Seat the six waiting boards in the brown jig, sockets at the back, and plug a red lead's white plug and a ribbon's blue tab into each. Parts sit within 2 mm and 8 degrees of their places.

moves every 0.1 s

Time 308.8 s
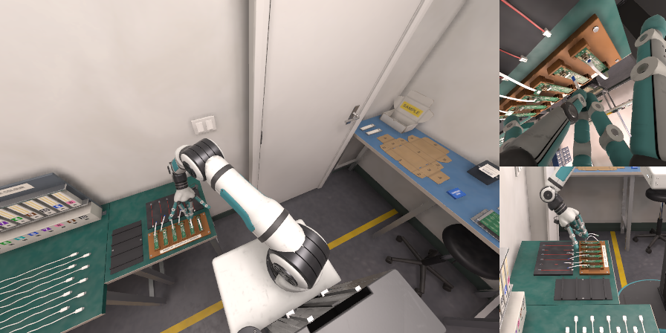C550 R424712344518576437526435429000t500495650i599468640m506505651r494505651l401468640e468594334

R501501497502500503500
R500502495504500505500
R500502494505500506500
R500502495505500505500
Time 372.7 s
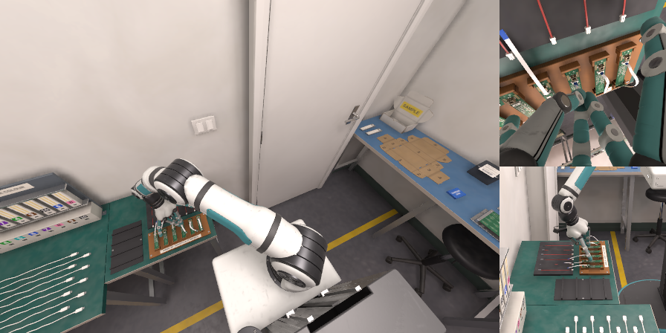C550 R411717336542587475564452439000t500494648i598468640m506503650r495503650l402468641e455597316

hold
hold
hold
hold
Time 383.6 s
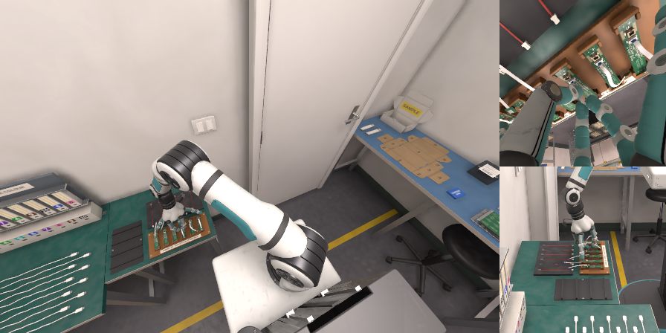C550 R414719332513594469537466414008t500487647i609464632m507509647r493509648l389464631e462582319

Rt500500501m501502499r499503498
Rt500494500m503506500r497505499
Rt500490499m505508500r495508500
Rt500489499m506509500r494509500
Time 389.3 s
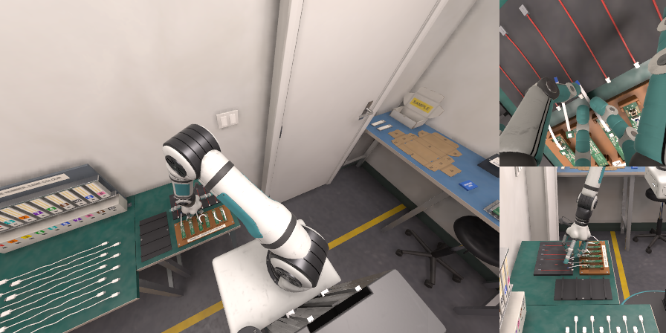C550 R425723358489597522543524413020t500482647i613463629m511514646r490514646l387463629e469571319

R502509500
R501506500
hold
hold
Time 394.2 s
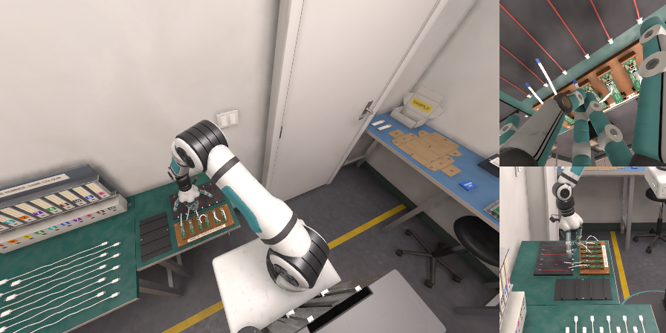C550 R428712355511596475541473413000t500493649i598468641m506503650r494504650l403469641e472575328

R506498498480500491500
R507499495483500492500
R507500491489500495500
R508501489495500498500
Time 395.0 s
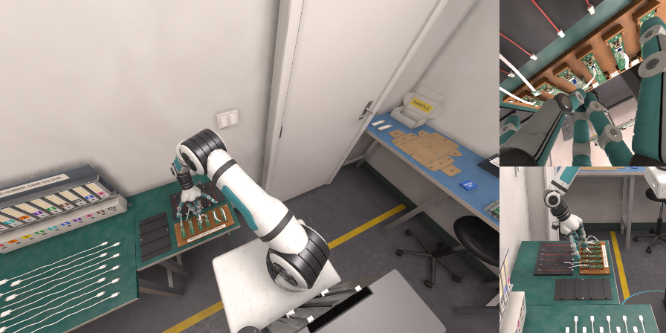C550 R433713348522585452537447424000t500493649i598468641m506503650r494504650l403469640e471584333

hold
hold
hold
hold
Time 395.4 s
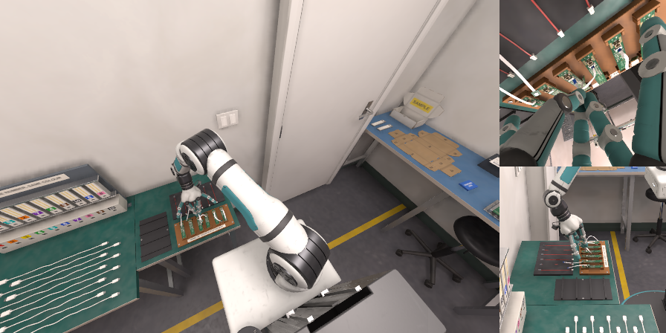C550 R433713348522585452537447424000t500493649i598468641m506503650r494504650l403469640e471584332

hold
R500501498
R499502496
R499503495
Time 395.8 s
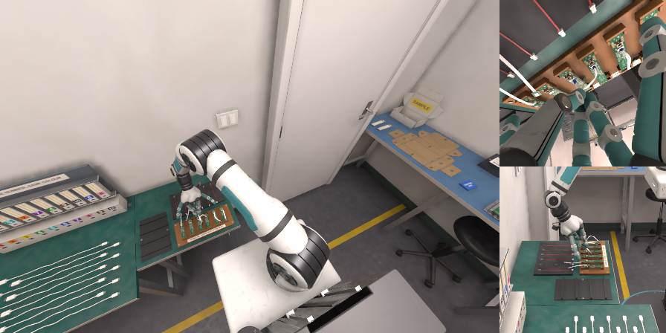C550 R433714347522585452537447424000t500493649i598468641m506503650r494504650l403469640e470585332

R499503495
hold
hold
hold
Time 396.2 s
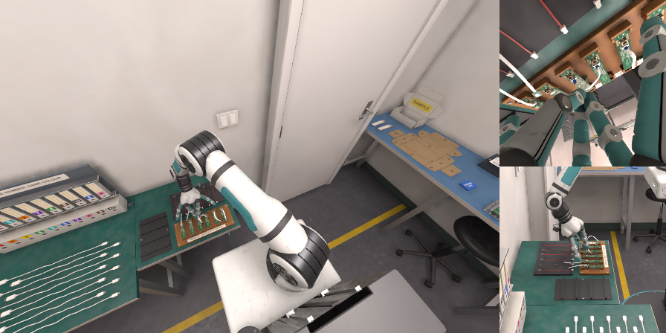C550 R432715346522585452537447424000t500493649i598468641m506503650r494504650l403469640e470585332

hold
R501499499
hold
hold
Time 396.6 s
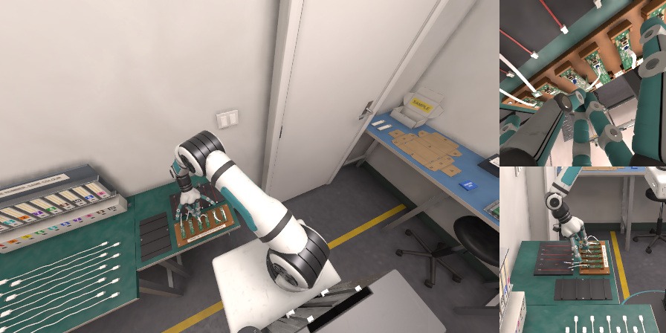C550 R432715346522585452537447424000t500493649i598468641m506503650r494504650l403469640e470585332

R501499499
R501499498
R501500497
R501500497
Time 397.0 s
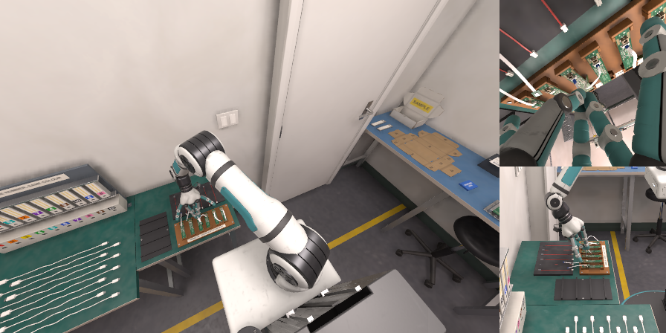C550 R432715346522585452537447424000t500493649i598468641m506503650r494504650l403469640e469585332

R501500497
R501500498
R502500499
R502500499
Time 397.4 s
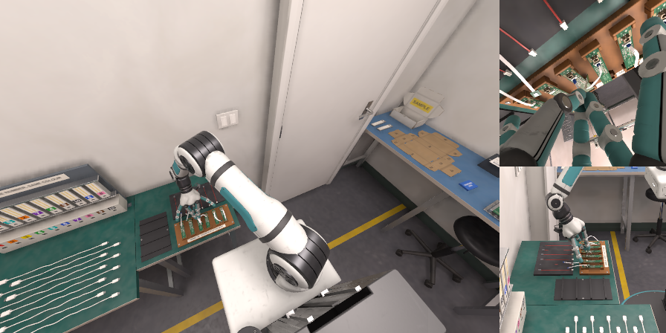C550 R432715345522585452537447424000t500493649i598468641m506503650r494504650l403469640e469585331

R502500499
R502500499
hold
hold
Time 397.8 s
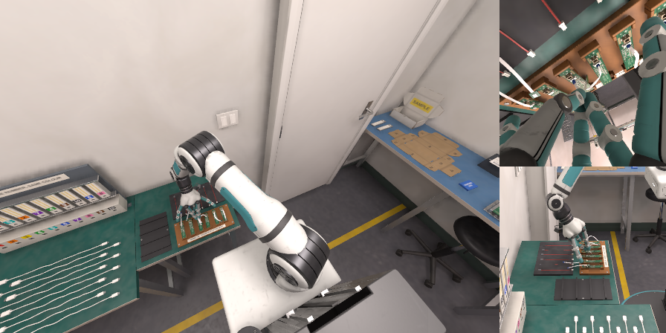C550 R432716345522585452537447424000t500494649i598468641m506503650r494504650l403469640e469585331

hold
hold
hold
hold
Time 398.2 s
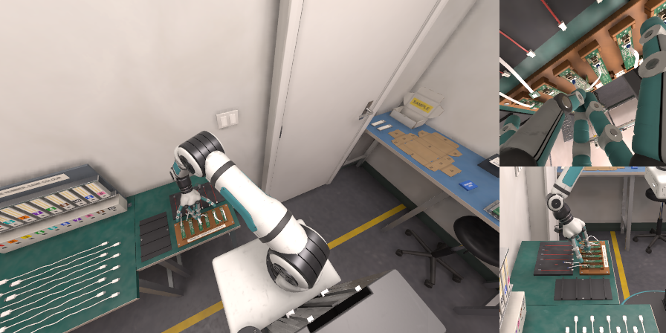C550 R433716345522585452537447424000t500494649i598468641m506503650r494504650l403469640e469585331

R501500499500500499500
R501500500501500498500
R500500500501500498500
R500500500501500498500
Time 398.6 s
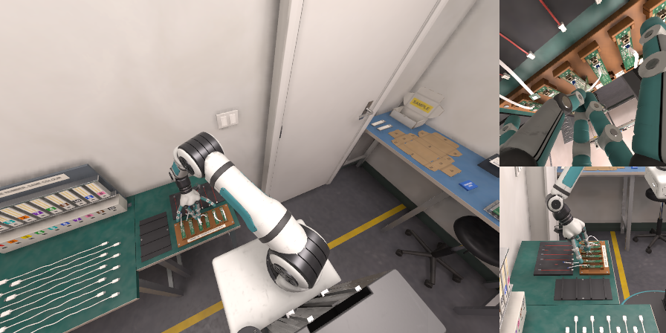C550 R432716345524585452536447423000t500494649i598468641m506503650r494504650l403469640e469586331

hold
hold
hold
hold
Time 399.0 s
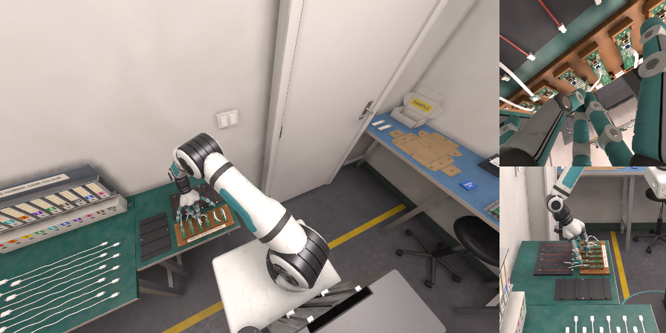C550 R432716345525585453535447423000t500494649i598468641m506503650r494504650l403469640e468586331

hold
R501500498
R502501497
R503502496
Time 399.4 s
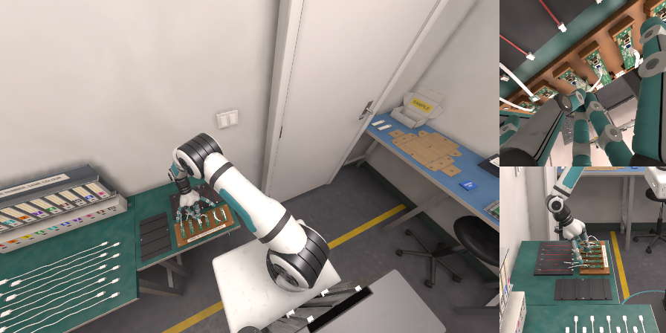C550 R432717344525584453535447423000t500494649i598468641m506503650r494504650l403469640e468587331

R503502496
R502502497501500501500
R501502498503501502500
R501502499504501503500
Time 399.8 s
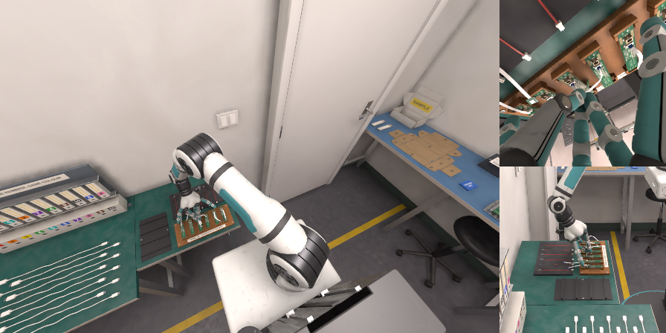C550 R433718343524586454535449422000t500494649i598468641m506504650r494504650l403469640e468586330

R501502499504501504500
R500502500504501504500
R499502501504501503500
hold
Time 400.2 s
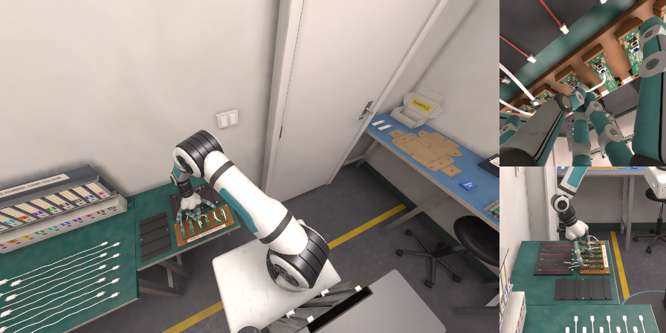C550 R432720344519589459536454419000t500494649i598468641m506504650r494504650l403469640e469583330

R501500500501500501500
hold
hold
hold
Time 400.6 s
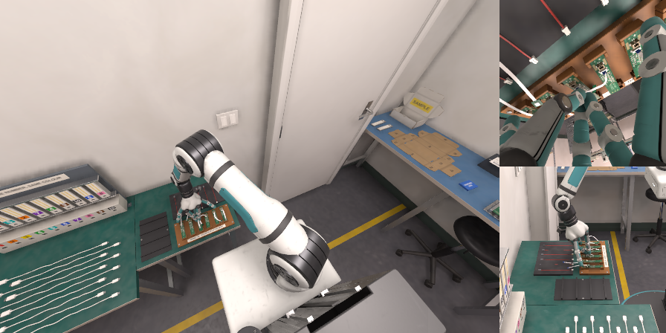C550 R432720344518590460537456418000t500494649i598468641m506504650r494504650l403469640e469582329

hold
hold
hold
hold
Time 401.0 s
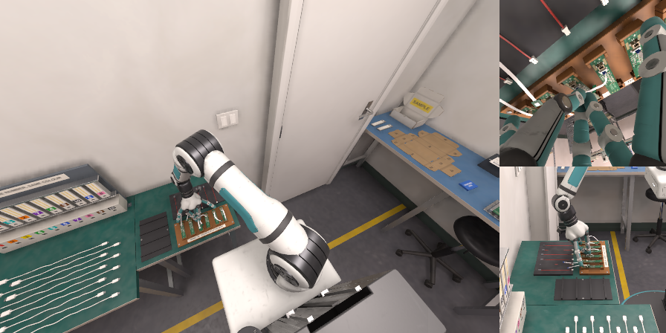C550 R432720344518590460537456418000t500494649i598468641m506504650r494504650l403469640e469582329

hold
hold
R501501499
R501503499
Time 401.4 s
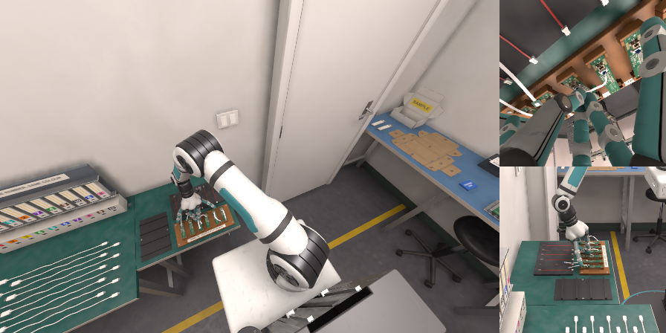C550 R432720344518590460537456418000t500494649i598468641m506504650r494504651l403469640e469583329

R501504499
R501505499
R501505500
R501505500
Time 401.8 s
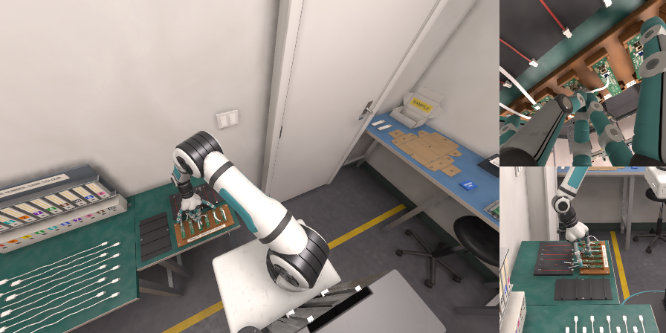C550 R432721344518590460537456418000t500497647i598469641m506505651r494505651l402469640e468584330

hold
hold
hold
hold
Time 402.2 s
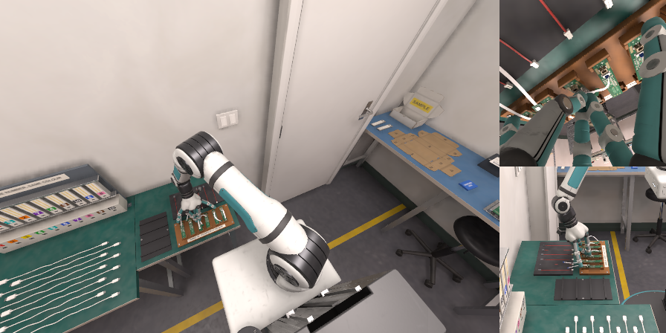C550 R431722344518590460537456418000t500498647i598469641m506505651r494506651l402469640e468584330

hold
R502501498
R502497498
R502495498
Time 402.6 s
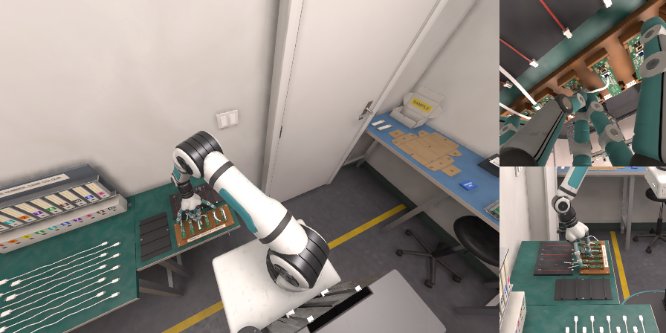C550 R432721344518590460537456418000t500497647i598468641m506505651r494505651l402469640e468583330

R503494497
R504494495
R504496493
R503497494503500501500t500502497i503499498m495497497r505497497l496498498
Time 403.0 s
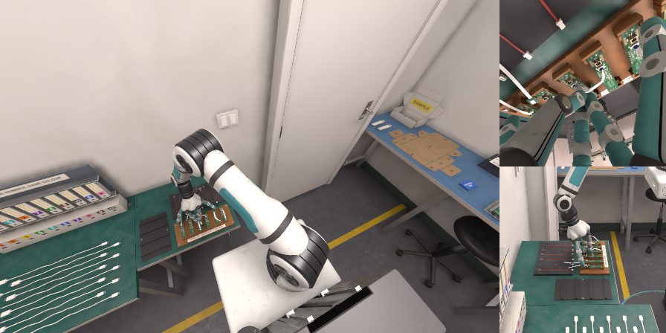C550 R433719342518590460537456418000t500496648i598468641m506505651r494505651l402469640e469581329

R502497496505500502500t500493499i510497493m500505498r499504498l490496493
R502497497506500503500t500487499i512496491m504510497r495510497l487495490
R503497497506500503500t500496500i511496491m499503497r502502496l489497491
Rm499502496r502501497
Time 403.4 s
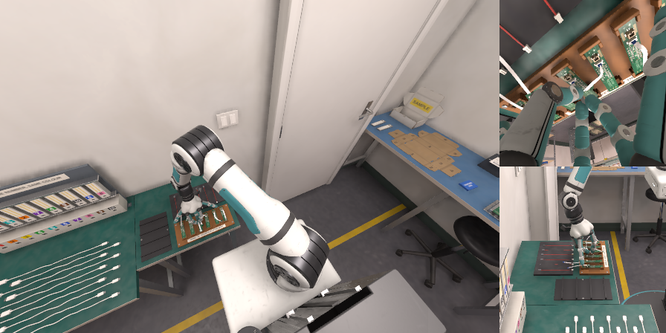C550 R433719341514594468538465415009t500487647i609465632m507509648r492510648l390464632e470576326

Rt500501500m501502498r500501498
Rt500495500m503505499r497505499
Rt500491500i501500499m506510500r494509500
Rt500489500m506510501r494509501
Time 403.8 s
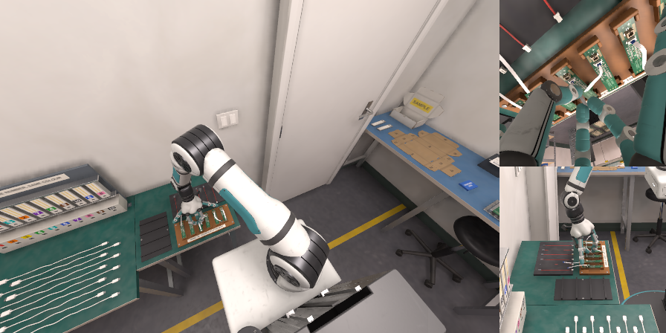C550 R433719341514594468538465414016t500484647i612463630m509513646r491513646l387464629e470575325

Rm505507501
hold
Rt500498500m501501500
hold
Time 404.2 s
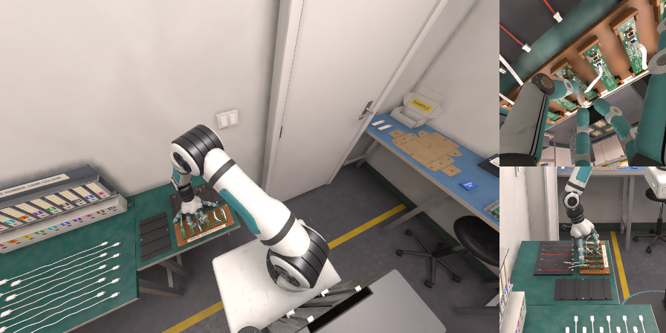C550 R433719341514594468538465414031t500476647i613463629m514520647r486519647l387464629e470575325

R501499500501500501500
R501498499503500502500
R502496497505500502500
R502495497506500502500
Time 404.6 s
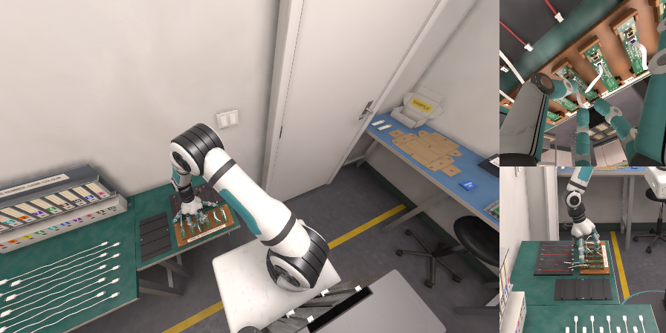C550 R434718340512595472539470413032t500476646i613463629m514519646r486519647l387464629e471573324

R502495498506500503500
R502491498506500503500
R502487499506500503500
R500485499507500503500
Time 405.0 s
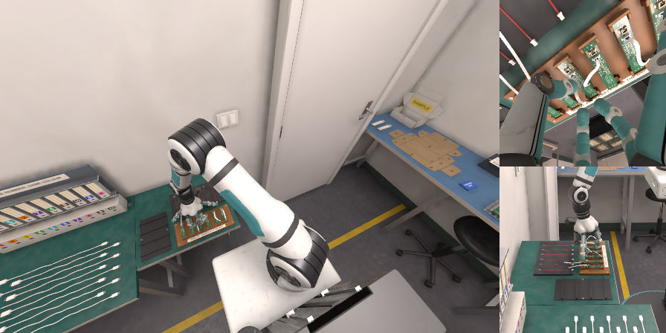C550 R434715340508598481540480411032t500476646i613463629m514519646r486519647l387464629e473567320

R497487501508500504500t500502500m499499500r501498500
R484493510514498507500t500505500m497496500r503496500
R472500520519497510500r503496500
R471503519517497510500t500505500m497496500r503496500
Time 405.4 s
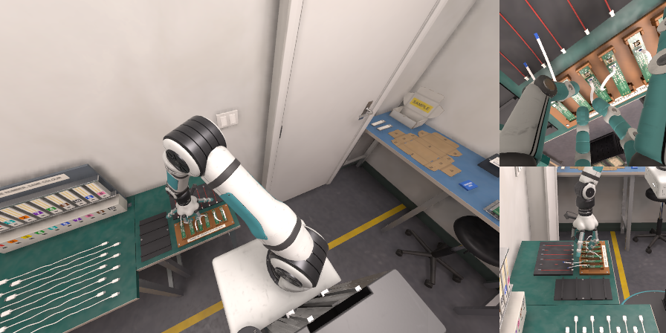C550 R426712346498600502543502410024t500480647i613463629m512517647r488516647l387464629e473563315

R476504516514498509500t500503499i499500501m499498499r502497499l501500501
R479504514513498508500t500504498i495501504m498497498r503496498l506501505
R483508511510498506500t500501500i499500500m500499500r501499500l500499500
R489515507506499504500t500499501i501500499r499501500
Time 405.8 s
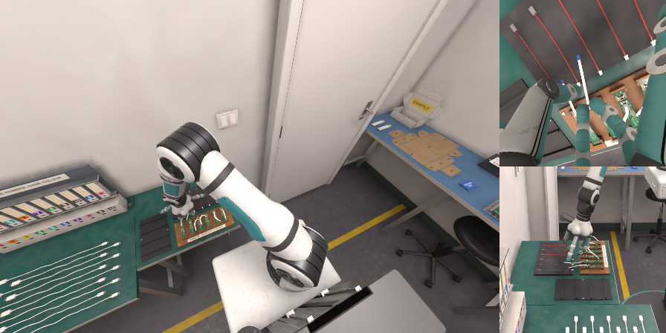C550 R417714352487597519544522413017t500484645i610464631m510514645r491513646l390464632e469566314

R495514503504500503500t500499501m500500501
Rl499500499
R501499500
hold
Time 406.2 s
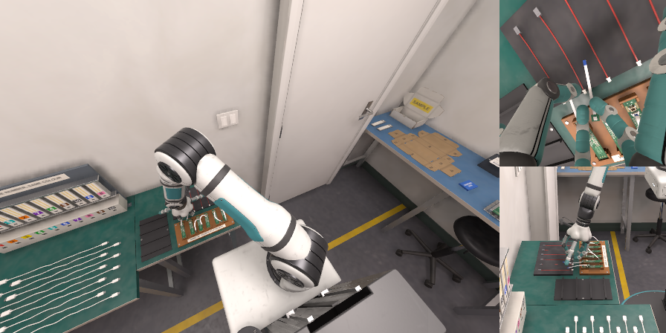C550 R414719353484596523544528414019t500483646i613464629m510514646r490514646l388463630e467569314

hold
R502503500
R502509500
R501513500
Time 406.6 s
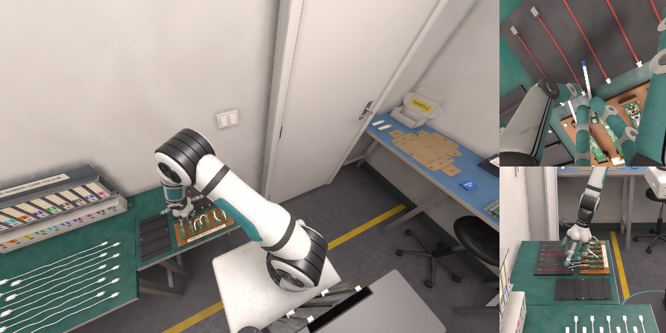C550 R414721354484596523544528414019t500483646i613464629m510514646r490514646l389464631e466571315

R501513500
R501510500500499500500
R502507499
R501504499
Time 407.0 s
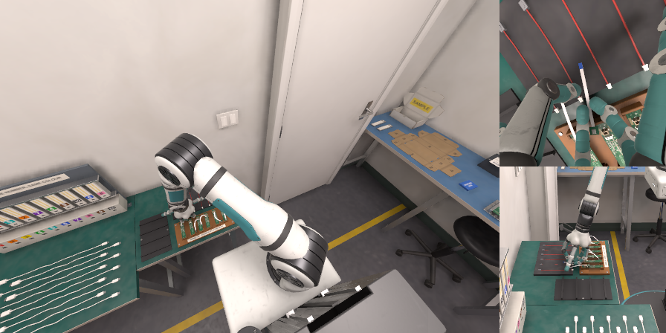C550 R414726354484596523545527415019t500483646i613464629m510514646r490514646l389464631e465574316

R501504499
R501503499
Rr500500501
hold
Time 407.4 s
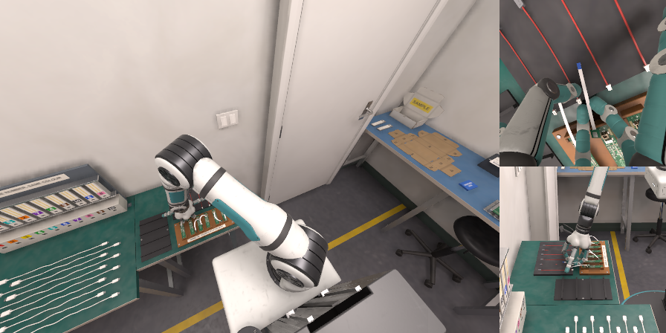C550 R414727353484596523545527415018t500483646i613464629m510513646r491514646l389464631e464576317

Rt500502500m499499500
Rt500501500m499500500
R501499500t500503499i498501502m497498499r501497499l500500499
Rt500504498i494502505m497497498r502496498l502501502
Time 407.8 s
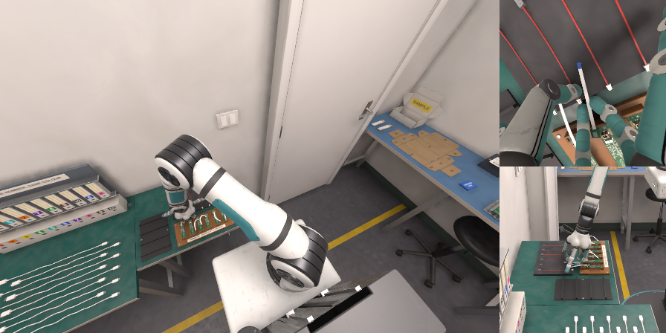C550 R414727353484596523545527415016t500484646i612464630m510512646r491513646l390464631e464576317

Ri494502505l504501503
Ri494502505l503501503
Ri494502505l503501502
Ri494502505l504502503
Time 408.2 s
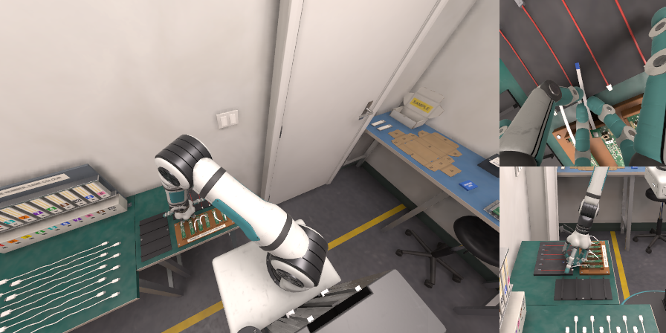C550 R414727353484596523545527415009t500488644i605466636m508510645r493510645l394465635e464576317

Ri494502504m499500500
Rl505502503
Rl505501503
Ri498500501l505501503
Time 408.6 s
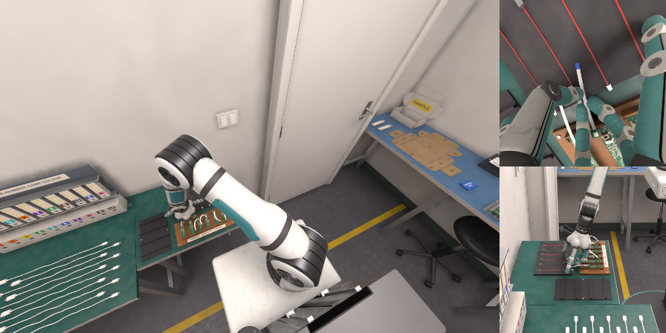C550 R414727354484596523545527415009t500488644i599468640m508510645r493510645l400468639e464576317

hold
hold
hold
hold
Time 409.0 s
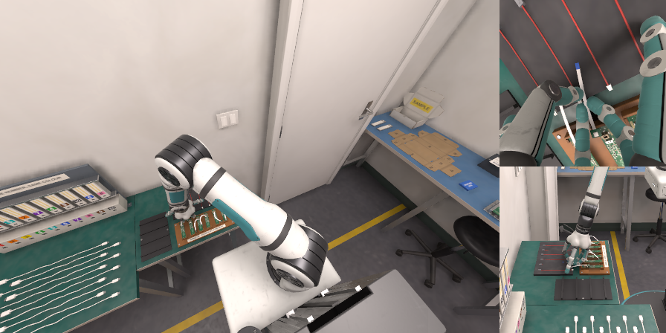C550 R414727354484596523545527415009t500488644i598468640m508510645r493510645l402468641e464576317

hold
hold
hold
hold
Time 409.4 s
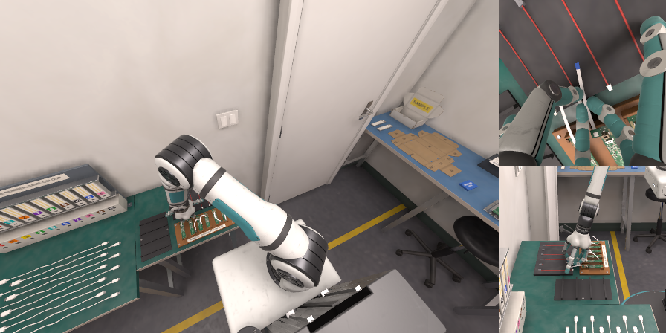C550 R414727354484596523545527415009t500488644i598468640m508510645r493510645l402468641e464576317

hold
hold
hold
hold
